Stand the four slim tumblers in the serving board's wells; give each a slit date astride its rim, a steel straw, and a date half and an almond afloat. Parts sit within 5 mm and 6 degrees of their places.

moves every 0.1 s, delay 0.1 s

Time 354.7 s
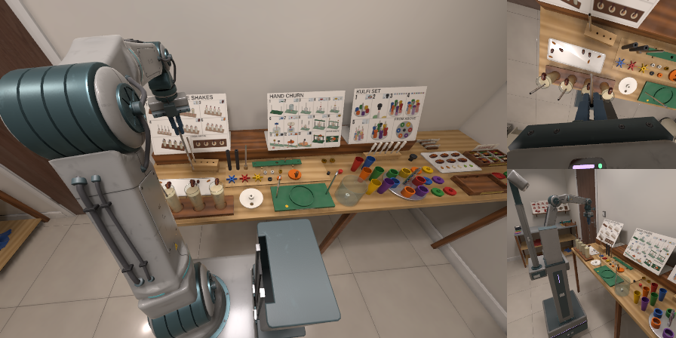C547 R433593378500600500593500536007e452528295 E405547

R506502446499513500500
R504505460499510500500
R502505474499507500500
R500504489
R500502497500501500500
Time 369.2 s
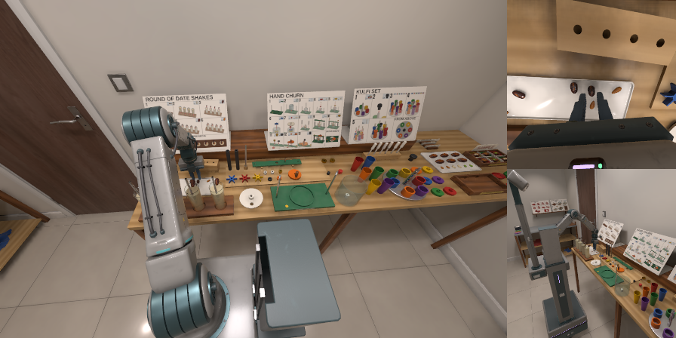C547 R424679398501600493598500519020e439561338 E405547

R500513500
R500509500
R500506500
R500503499
R500501499500500500497
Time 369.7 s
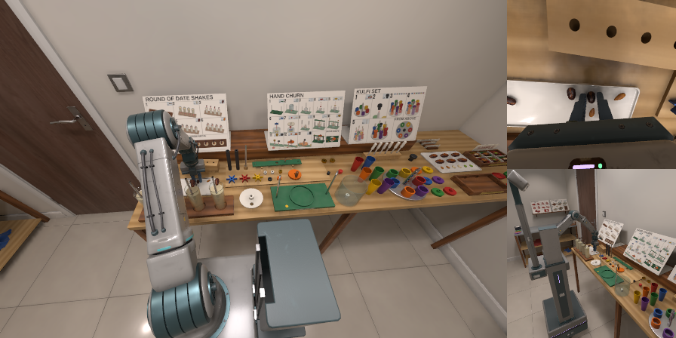C547 R425684398501600493598500520020e439565340 E405547

R500500500500500500496
hold
R500500500500500500497
hold
hold
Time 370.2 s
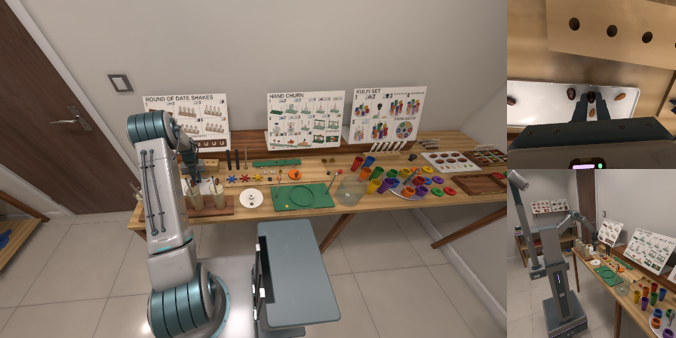C547 R425684398501600493598500520014e439565340 E405547

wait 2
R501488499
R502474498
R507459492500501500500
R512451486500502500500
R517445482500502500500
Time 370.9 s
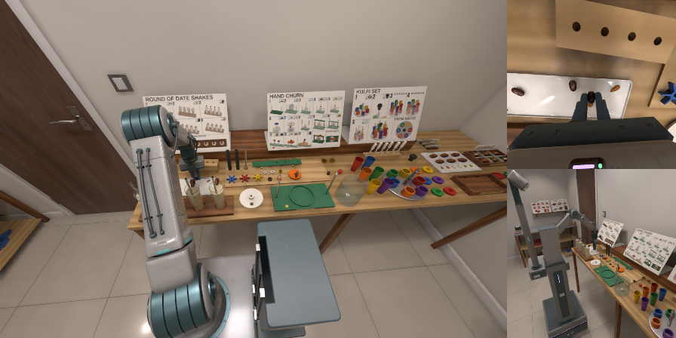C547 R426674397501600493598500520014e440559336 E405547

R520445479500502500500
R523448475499503500500
R527453470499503500500
R532463464
R537474460500502500500
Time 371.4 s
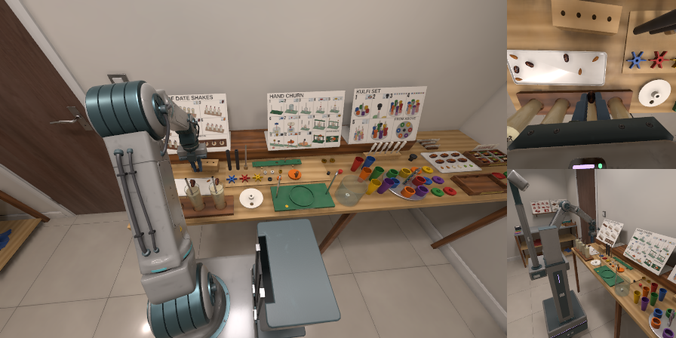C547 R437647385501600494599500515014e448539316 E405547

R538488459499503500500
R536499461
R527507471499501499500
R517508482500501499500
R507506492
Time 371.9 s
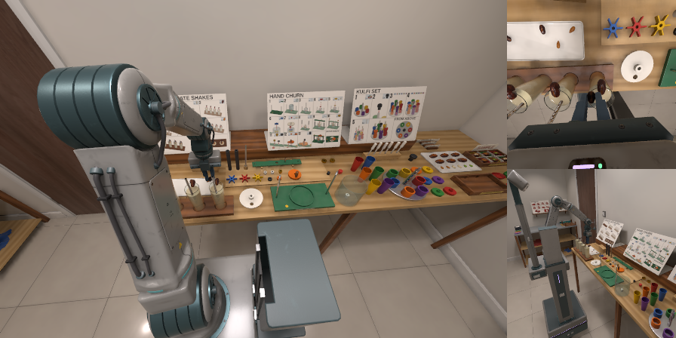C547 R455641365501600493599500512014e456529300 E405547

hold
hold
hold
R500503497
R501506495
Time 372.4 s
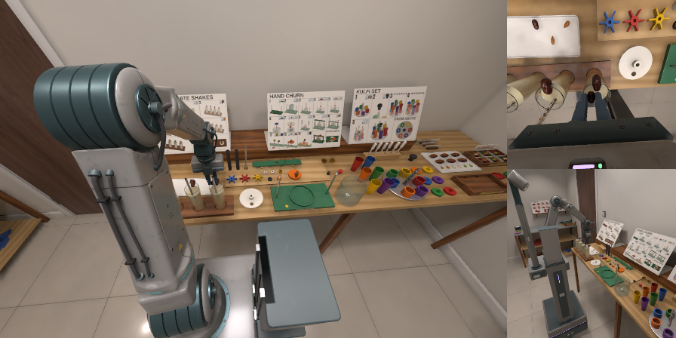C547 R457643363501600493599500511014e457529299 E405547

R501506495
R501505497
R501504499
R500503500
hold
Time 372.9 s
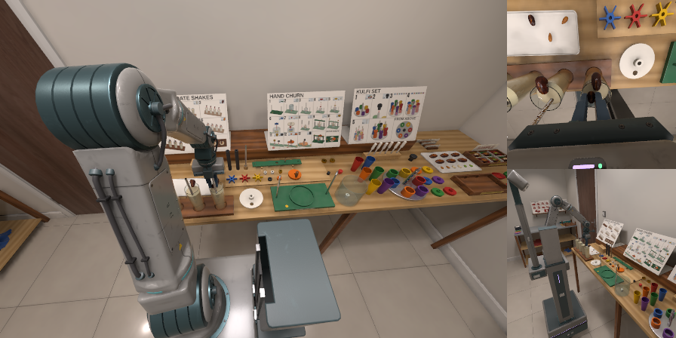C547 R458645362501600493599500511014e457529299 E405547

R500501499500500500504
hold
R500500500
hold
hold
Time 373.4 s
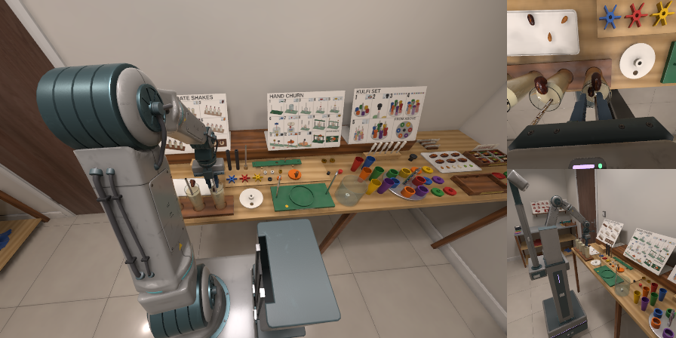C547 R458646361501600493599500511018e457529299 E405547

hold
R500493506
R497486513
R485484523
R470488531500500500503
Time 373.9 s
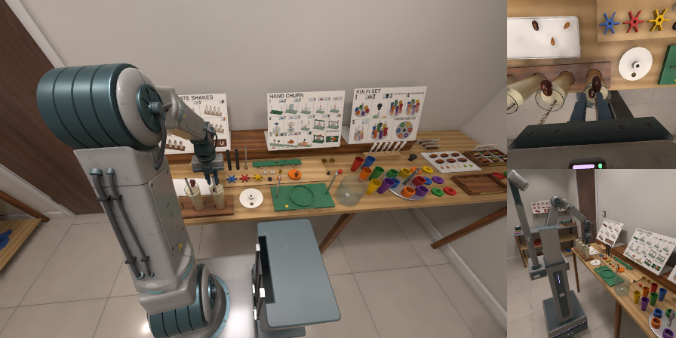C547 R457642365501600493599500511018e457529300 E405547

R459500537e487514528
R454513537
R457528535
R459540531500499500500
R462548529
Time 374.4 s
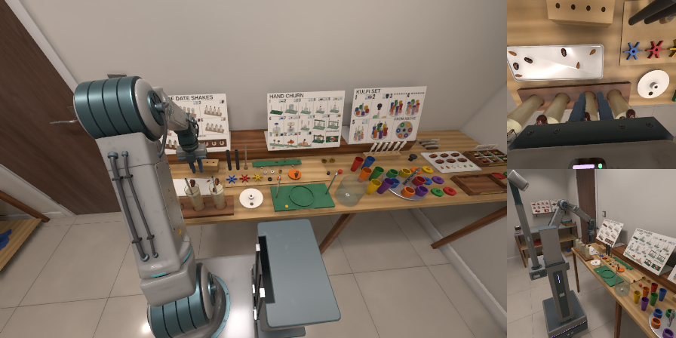C547 R435648384501600493599499511021e449537315 E405547

R465550528
R468549526
R471545524
R478535518
R485523511
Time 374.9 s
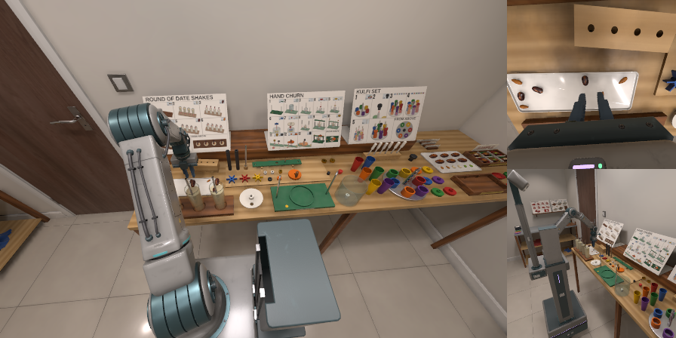C547 R419671396502600492599499512021e436558334 E405547

R493511505
R498503502
hold
hold
R501507500500499500500
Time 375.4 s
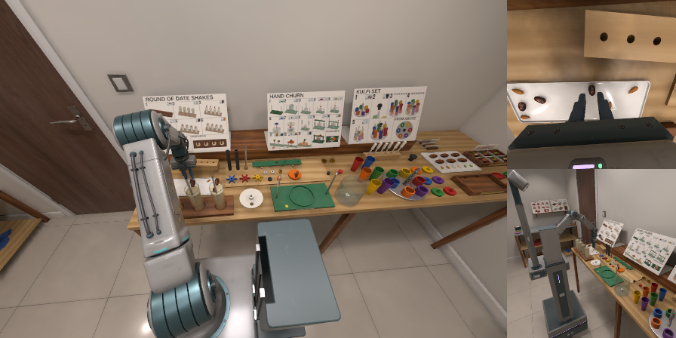C547 R415677399501600493599500512021e434564337 E405547

R501513500
R501516500
R501514500
R501510499
R500506500
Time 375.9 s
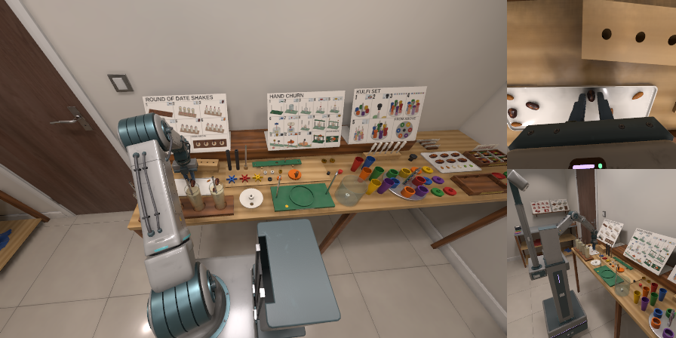C547 R415683399501600493599500513021e433567339 E405547

hold
R500501500500500500497
R500500500500500500496
hold
R500500500500500500497
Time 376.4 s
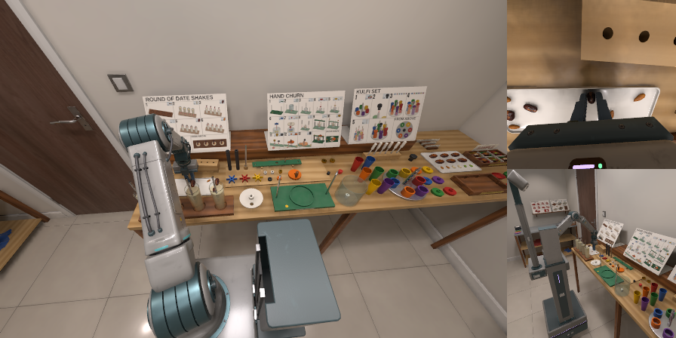C547 R415684399501600493599500513017e433568340 E405547

hold
hold
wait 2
R500488499
R501476498
R503462492
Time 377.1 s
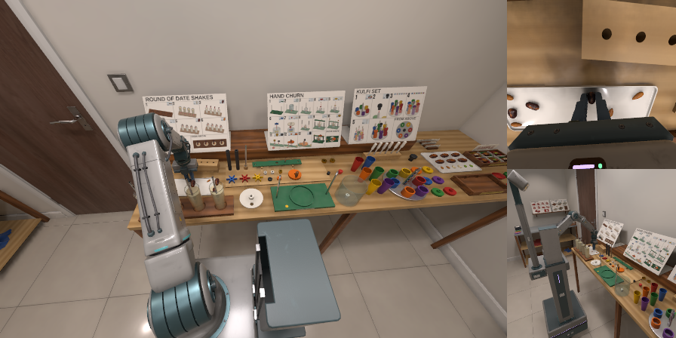C547 R415681399501600493599500513015e433567339 E405547

R506453486
R508446481
R510446477500501500500e516461468
R512448473e518463465
R515451469
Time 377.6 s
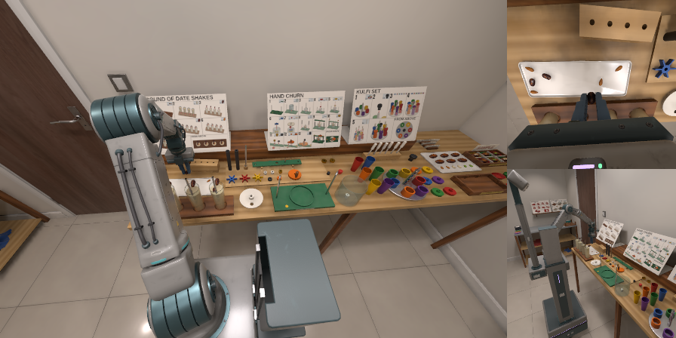C547 R419655390501600494599500512015e438549326 E405547

R518460462
R520471456
R521486453499501500500
R520498455
R515506466
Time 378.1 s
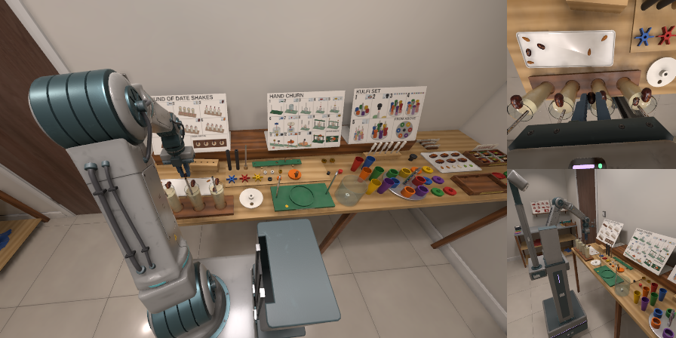C547 R429640369501600494599500511015e447532305 E405547

R509508480
R504506491
hold
hold
hold
R500503498
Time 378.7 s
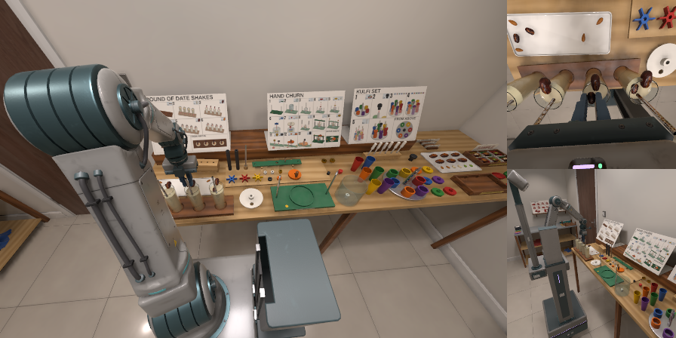C547 R433642361501600493599500511015e450529298 E405547

R500506496
R500506496
R500506497
R501504498
R500503499
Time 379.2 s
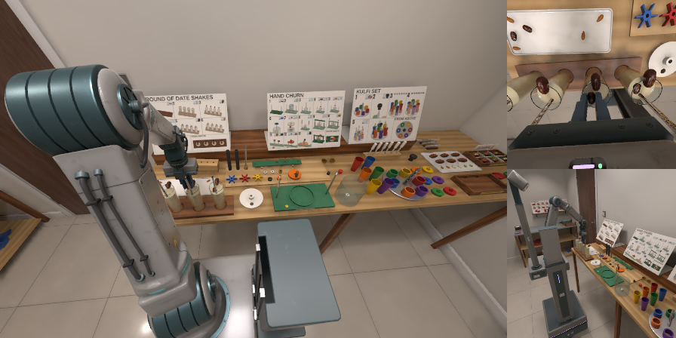C547 R433645359501600493599500511015e450529299 E405547

hold
R500500500500500500504
hold
hold
hold
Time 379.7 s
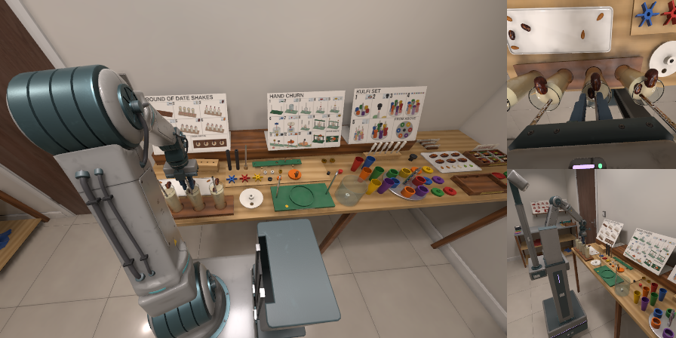C547 R433646359501600493599500511019e449529299 E405547

hold
hold
R499494506
R498487513500502500500
R496486524500511500500
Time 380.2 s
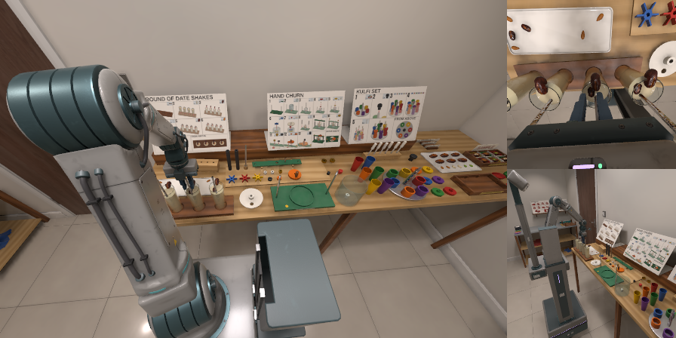C547 R433645360501600493599500511019e449529299 E405547

R491490533500522500503
R482500537500532500500
R474508535501539500500
R469516530501541500500
R466522525501541500500
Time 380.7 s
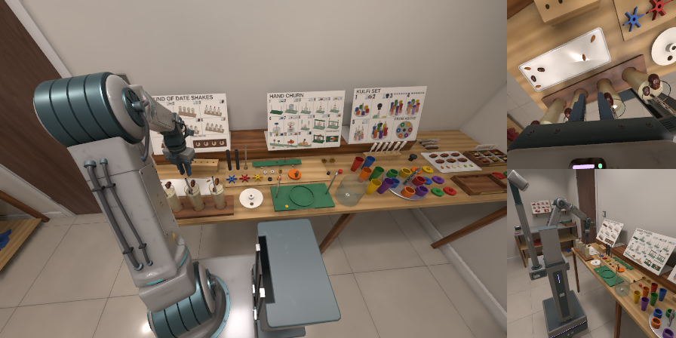C547 R426642376498600493594500467022e443535308 E405547

R464527520500541500500e474522521
R464529517500541500500
R465531514501541500500
R465531512501541500500
R465532511501542500500
